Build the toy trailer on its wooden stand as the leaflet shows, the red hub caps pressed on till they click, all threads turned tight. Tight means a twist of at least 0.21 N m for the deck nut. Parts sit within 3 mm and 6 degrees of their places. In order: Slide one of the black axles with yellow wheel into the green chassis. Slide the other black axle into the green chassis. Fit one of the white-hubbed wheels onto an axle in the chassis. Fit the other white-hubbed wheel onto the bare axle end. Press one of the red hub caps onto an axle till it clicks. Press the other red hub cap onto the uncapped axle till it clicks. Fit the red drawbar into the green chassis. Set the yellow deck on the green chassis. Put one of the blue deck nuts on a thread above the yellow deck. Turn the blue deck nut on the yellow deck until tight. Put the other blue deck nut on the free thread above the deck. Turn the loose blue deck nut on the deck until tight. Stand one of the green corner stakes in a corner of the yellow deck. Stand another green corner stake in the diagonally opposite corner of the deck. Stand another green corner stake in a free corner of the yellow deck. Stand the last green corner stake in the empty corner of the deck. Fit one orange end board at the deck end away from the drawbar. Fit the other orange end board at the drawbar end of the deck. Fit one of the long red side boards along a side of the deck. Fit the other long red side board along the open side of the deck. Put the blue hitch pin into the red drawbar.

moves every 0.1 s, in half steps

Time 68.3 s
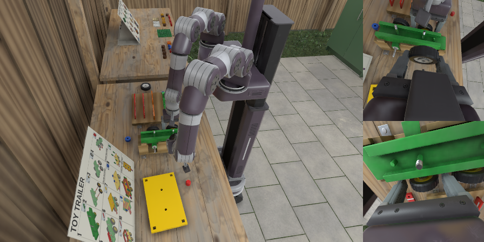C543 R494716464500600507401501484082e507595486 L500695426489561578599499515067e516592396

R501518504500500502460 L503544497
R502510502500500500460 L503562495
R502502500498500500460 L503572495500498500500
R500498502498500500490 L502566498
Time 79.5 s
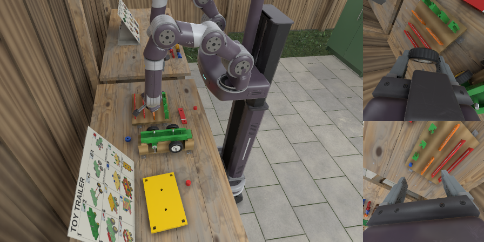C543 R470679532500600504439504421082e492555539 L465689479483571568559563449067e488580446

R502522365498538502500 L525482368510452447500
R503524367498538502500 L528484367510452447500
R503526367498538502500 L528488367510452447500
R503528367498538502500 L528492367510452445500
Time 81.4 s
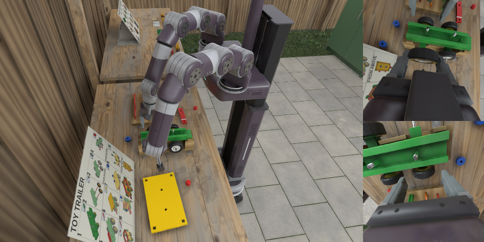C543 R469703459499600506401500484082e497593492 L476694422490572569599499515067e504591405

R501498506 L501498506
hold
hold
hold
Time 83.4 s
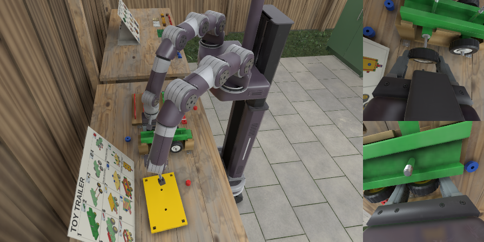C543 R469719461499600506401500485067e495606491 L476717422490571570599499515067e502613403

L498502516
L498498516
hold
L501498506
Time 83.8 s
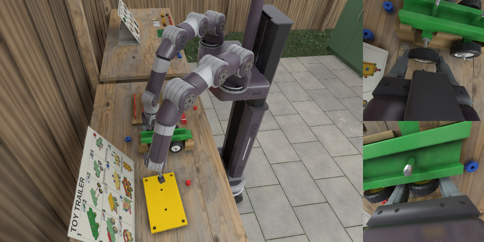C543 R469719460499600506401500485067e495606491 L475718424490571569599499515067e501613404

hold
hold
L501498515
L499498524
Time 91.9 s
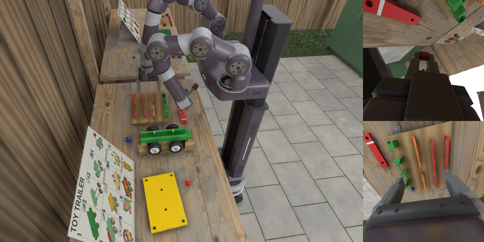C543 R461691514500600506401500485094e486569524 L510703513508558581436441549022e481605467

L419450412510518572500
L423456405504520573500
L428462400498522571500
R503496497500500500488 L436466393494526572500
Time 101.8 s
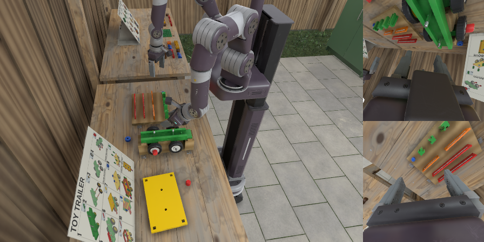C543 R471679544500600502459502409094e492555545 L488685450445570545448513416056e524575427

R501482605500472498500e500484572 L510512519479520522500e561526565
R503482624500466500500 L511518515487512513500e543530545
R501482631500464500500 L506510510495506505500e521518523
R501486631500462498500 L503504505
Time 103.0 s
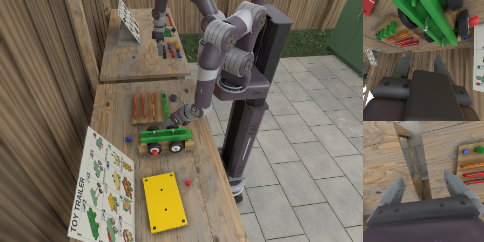C543 R471679599501600499516499401094e495558584 L489688452443569544441501420056e533580437

hold
hold
hold
hold
R500500498 L501500496
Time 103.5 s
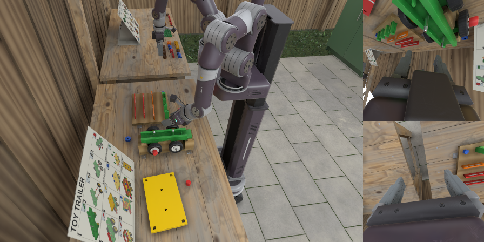C543 R471679600501600500516499401094e495558584 L489688452443569544441501420056e533580437

hold
hold
R502498498
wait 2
B499505505
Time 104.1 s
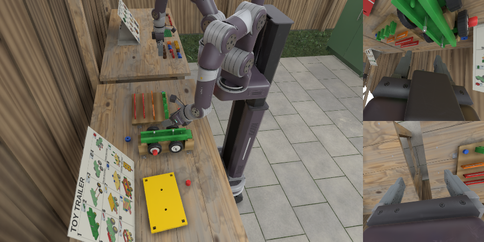C543 R471679599501600500516499401094e495558584 L489688452443569544441501419056e533580436

B496517516
B492532529
B489546541
B486554549
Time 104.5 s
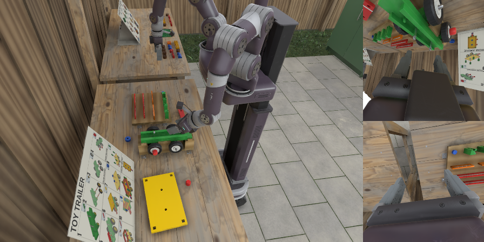C543 R469679582501600499523499403094e495558567 L498688436440570539447501415056e543580423

B485558554
B485556552
L502496507 B487550546
B490540537
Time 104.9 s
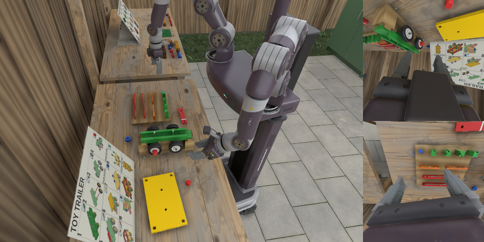C543 R470678544501600500537500407094e497558535 L520688404434569530460502408056e566580399

B494526525
L497498505498500499500
hold
hold
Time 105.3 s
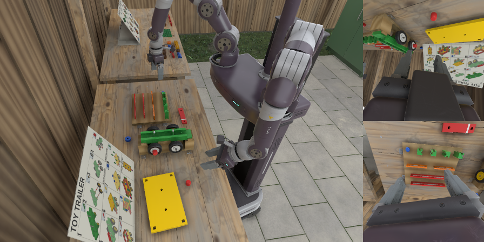C543 R471678534501600500541500409094e498558526 L528688396433569527464501407056e574580394

hold
hold
hold
hold
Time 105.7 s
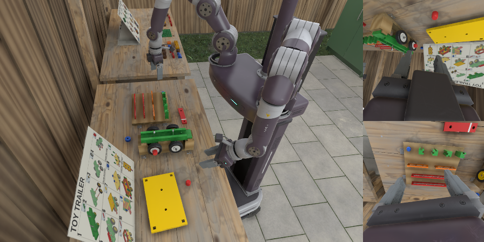C543 R470679535501600500541499409094e498558526 L527688397433570527464501407056e573580394

hold
hold
Re500502500 L503498495496516495500e488492485
L500504487491532491500
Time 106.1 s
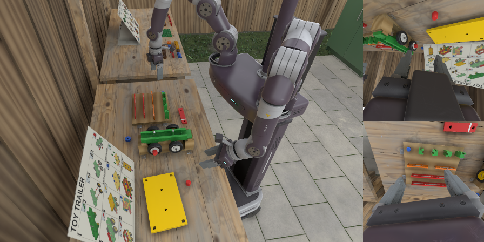C543 R470679534501600500541499409094e498558526 L527688397434570527463501407056e573579392

L489536478489550487500
L475570471489560487500
L466592471489564490500
L464596474493562492500
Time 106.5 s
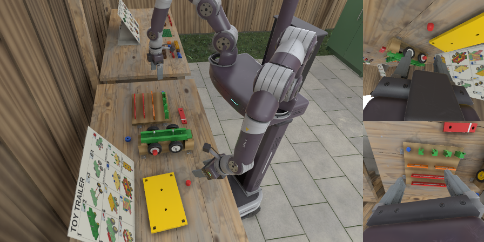C543 R471679534501600500541500409094e498558526 L523700391456578545427499431056e561589382

L467592485498554495500
L472584497501544498500
L483560507500528500500
L490536511499512502500
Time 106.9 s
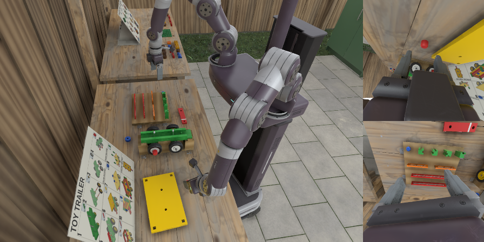C543 R470679534501600500541500409094e498558526 L517717390475579557409501459056e549608376

L496514507499502502500
L498504504
hold
hold
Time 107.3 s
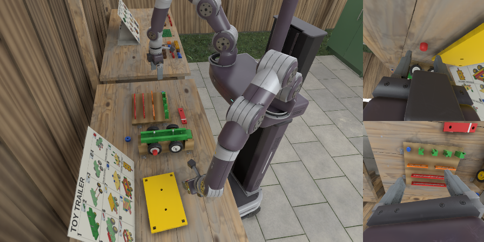C543 R471679534501600500541499409094e498558526 L516720391476579557408501460056e548610377

L498516512
L493532526
L491538529
L490534527
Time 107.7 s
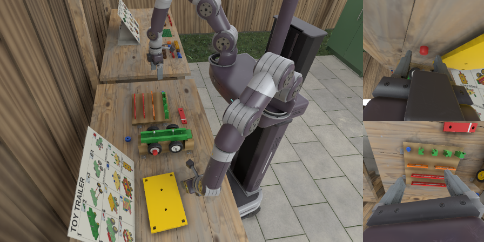C543 R471679534501600500541500409094e498558526 L514725395476579557408501460056e546615379

L492526519
L495518513
L498508508
hold
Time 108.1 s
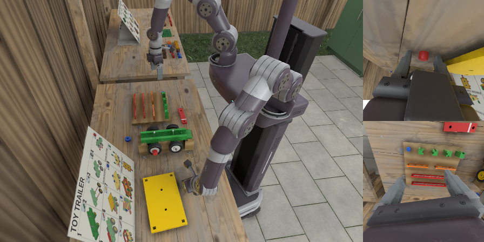C543 R470679534501600500541499409094e498558526 L513729397476579557409501460056e544619380

hold
hold
L501500498500500500460
L501500498500500500460
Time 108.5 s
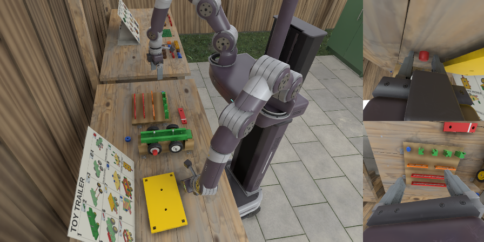C543 R471679534501600500541499409094e498558526 L513730398476579557409501459029e544619380

L502498501500500500460
L504498502500500500478
hold
hold
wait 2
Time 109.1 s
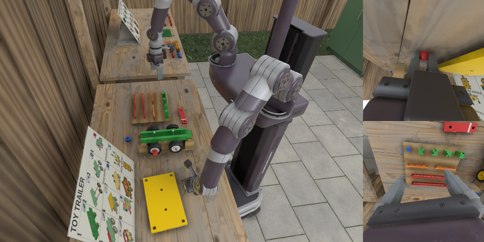C543 R471679534501600500541499409094e498558526 L513729398476579557409501459021e544619380

R505480482500522500488 L502478501502496496500
R508466459502546501500 L501458503506486489500
R515474424502568501500 L497446510515466472500e499458506
R524496395502582501500e502488467 L495446518526446455500e490458506
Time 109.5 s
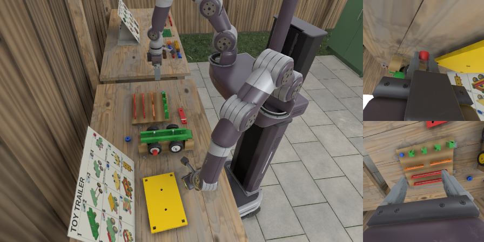C543 R472674523500600501506501400082e501554520 L512721399477578558418517445021e544612381

R527514381502586501500e496500421 L490450527530434443500
R533524377502584501500 L488454532532430440500
R537532379501580503500 L487456534531430437500
R541536384500578504500 L487458534530432434500
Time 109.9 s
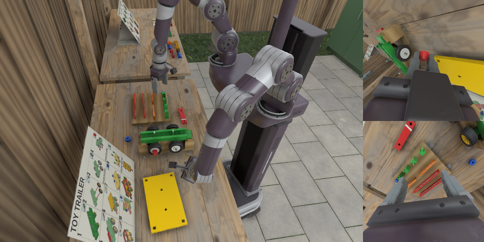C543 R479680499500600504449504414082e500555503 L510712405480575564469557424021e540604383

R545542386500578504500 L488460536530432434500
R548544387498576504500 L487462538528432434500
R551552391498572504500 L487464538527432431500
R552558397498570504500 L487464538527434428500
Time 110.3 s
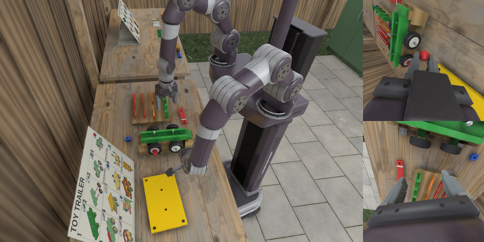C543 R488690476499600506412502453082e502563484 L506704413484570569537569438021e536598385

R548564413498564504500 L487468538527434428500
R543564432498554504500 L485470537525436427500
R528554460497534501500 L485474537525438427500
R514538482 L485478537523438426500
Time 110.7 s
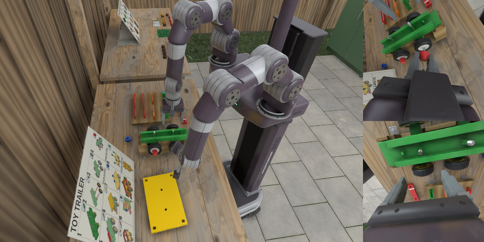C543 R494700464499600507402500483082e507575471 L504699419487566574584547473021e531595388

R506520497498504499500 L488484536522442428500
L489494533519448433500
L492506523515462451500
L495514513509478471500
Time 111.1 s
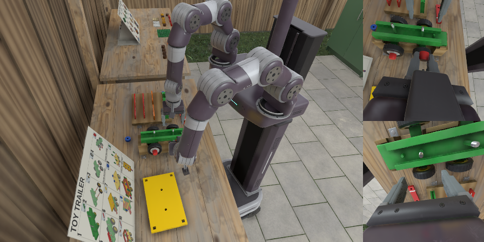C543 R495703463500600506401501484082e506578470 L501699426489562578599502512021e527596390

L500510504504490488500
L502504501
hold
hold
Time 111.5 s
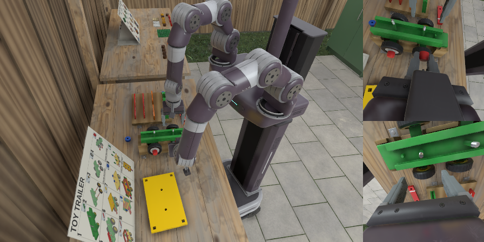C543 R495703463500600506401501484082e506578470 L501700426489561578599499515021e527598390

R501518503 L501520498
R500538504 L501544494
R500550504 L501562494
R500550504499500502500 L501564494
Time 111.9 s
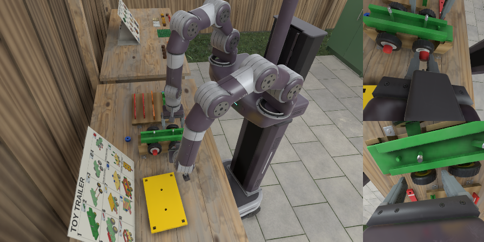C543 R494711464500600506401501484082e505584469 L501710425489561579599499514021e526606389

R501542503 L501554498
R503534504 L501542503
R503526504 L501528507498500499500
R501518503 L500516509
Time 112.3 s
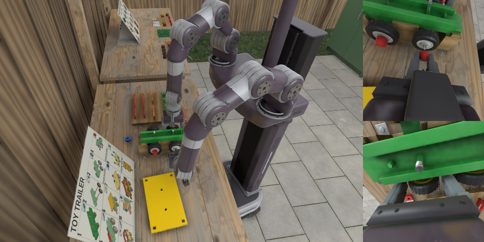C543 R495718464499600506401500484082e505592469 L501717425489561578599499515021e525616389

hold
R502502501 L501500503
hold
R502498501500500500460
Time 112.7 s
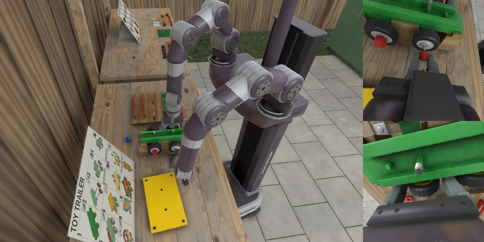C543 R494719464499600506401500484077e505593469 L501718426489561578599499515021e525616389

R501498503500500500460
R501498503500500500460
R502498501500500500490
R502498501500500500490
R502498501500500500490
hold
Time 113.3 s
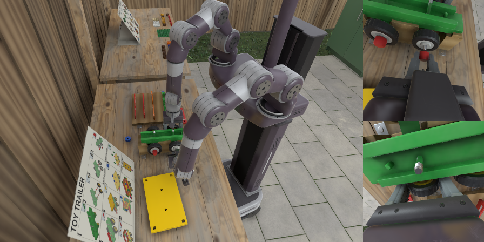C543 R494719464500600506401501484067e504593469 L500718426489561578599499515021e525616389

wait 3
L501500503
L502500505
L501498507
L501498507
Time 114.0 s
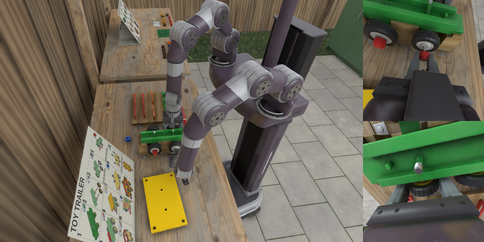C543 R494719464500600506401501484067e504593469 L500718427489561578599499515021e524616390

L500498509
L501498512
L500498509
hold
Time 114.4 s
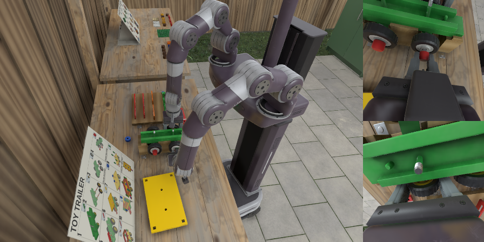C543 R494719464500600506401501484067e504593469 L500719428489561578599499515021e524616391

hold
hold
L501498507
L500498513
R501498498 L499498515
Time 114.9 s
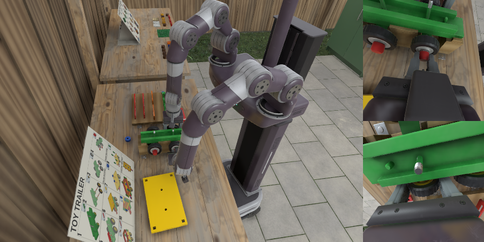C543 R494719464500600506401501484067e504593469 L500719430489561578599499514021e524616392

R503500495 L500498513500498500500
R502500492 L500498513
R503500490 L501498516
hold
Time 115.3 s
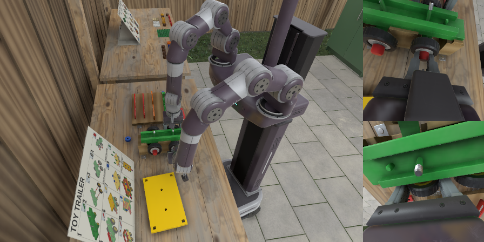C543 R495719464500600507401501485067e504593469 L500718431489562577599499515021e523615393

hold
hold
R501498498 L501498507502500501500
R501498503500500500500 L503498499500500500500
R502498505 L501500498
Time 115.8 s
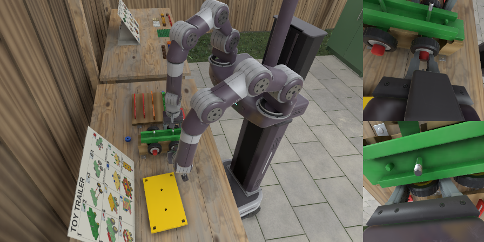C543 R494719464500600506401501485067e505593469 L500718431489562577599499515021e523615393

hold
L502498496
hold
R502498505500500500515 L502498496498500499524
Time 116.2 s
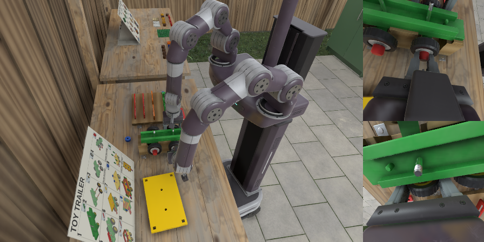C543 R494719464500600507401501485068e504593469 L500718431489562578599499515022e523615393

hold
hold
R502500501
R502496501 L503496499
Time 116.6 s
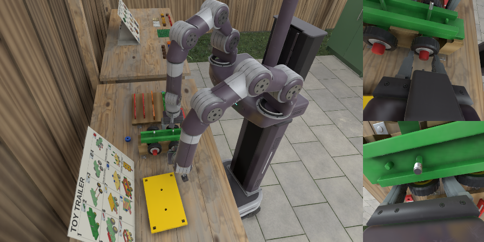C543 R494719465500600507401501485082e504593469 L500718430489563577599498515045e523615393

R503474499 L505482482
R501448498500500500480 L504466462499498502540
R502434496 L486458450495490509540
R503430499500496500500 L464460445492482516531
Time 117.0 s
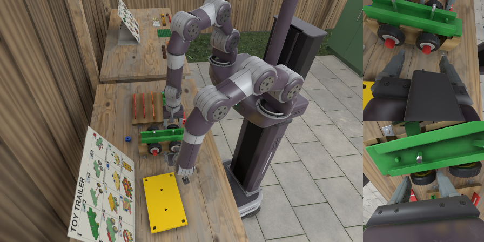C543 R494710464500600506401501485062e505585469 L499713423485563576598501518086e525610389

R503434504497468501500 L435462427482468525500
R501442507493436501500 L417462409472454531500
R501460512492414503500 L423460389466448530500
R502476517491404504500 L441462376463446523500
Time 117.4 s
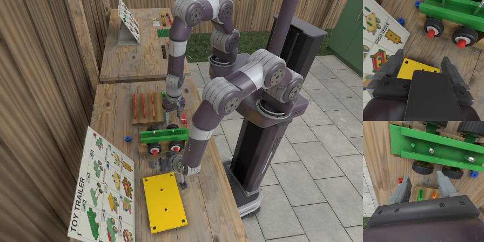C543 R494698465496600500419497442062e507573473 L482704402450570551585528546094e531600385

R503490520492400507500 L465464366460446515500
R506498523494400508500 L484464363461448509500
R507504529497400510500 L510464361463448501500
R510508532499400511500 L532466363467448494500
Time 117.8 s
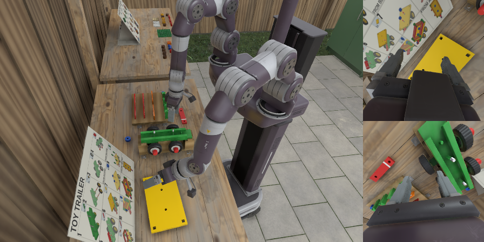C543 R495698469494600493470491405062e510573481 L480698377435574515565544562094e539591384

R511510535501400512500 L554468372471448487500
R513512539502400510500 L570470381475450482500
R518516543504400509500e503508520 L587470395484450478500e551468511
R520522547506400510500 L604472410493448474500
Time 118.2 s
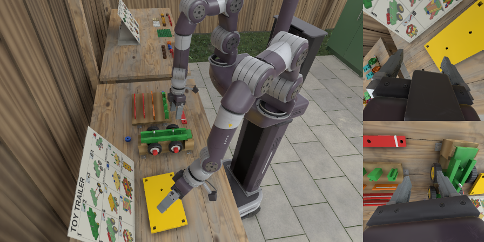C543 R498702478494599488548493412062e513576489 L496691349447582478544549576094e549583384

R523526555509396509500 L618470431505444473500
R524526558510398507500e524526544 L624468454514444473500
R523524555511414506500e535528541 L613472474518450478500
R519524549509430505500e521524529 L595476487518458483500
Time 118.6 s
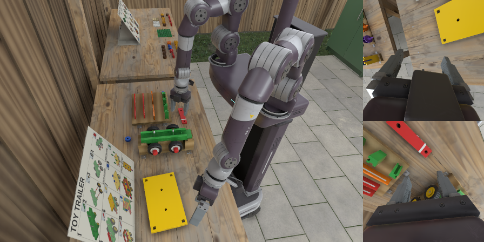C543 R502707488497599490590499456062e517581498 L517686341469590471523537590094e557572383

R516522542510440503500 L585478493519462485500
R514520537509450500500 L569482498518466487500
R510516528507464499500 L554486501515472490500
R508512523506472501500 L546486504512478490500
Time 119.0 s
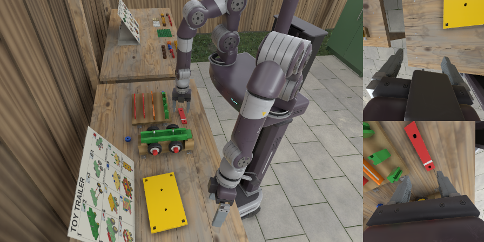C543 R505711495500600495600500494062e515585501 L532682340484596477501523597094e558563377

R508512523504474500500 L545486505511480492500
R510512523504474502500 L545488505511480492500
R510514523504476502500e488512505 L543488505511478492500e513486489
R509516521506478501500e478512502 L549486510515474492500e518484491
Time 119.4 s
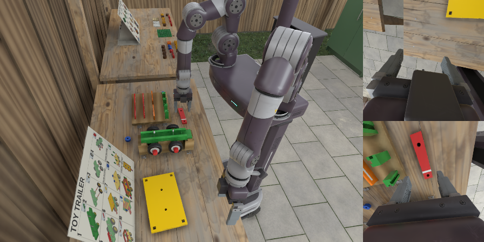C543 R507714500501600498599499512062e515588503 L541679341493598483487516598094e560559375

R509520518504480500500e473518499 L568480520523460490500
R510526519504482502500e480524503 L578488532530452491500
R508520520505486503500e486520504 L556500527523462494500
Re495516502 L526512516513480498500
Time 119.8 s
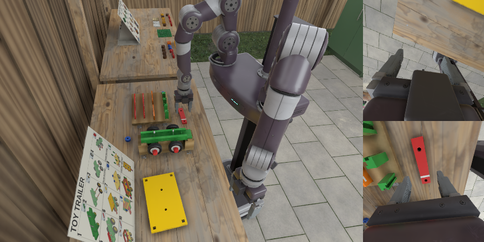C543 R508718502501600500598499520062e511590503 L554678346500600499461501592094e566556373

R501506507 L508512506505492498500
hold
hold
L501498503
hold
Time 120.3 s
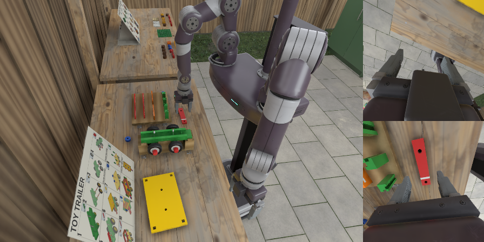C543 R508718502501600500598499521062e511591503 L554679347501600500459500591094e566557371

hold
L501498503
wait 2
R504520502
R504542502e466542496
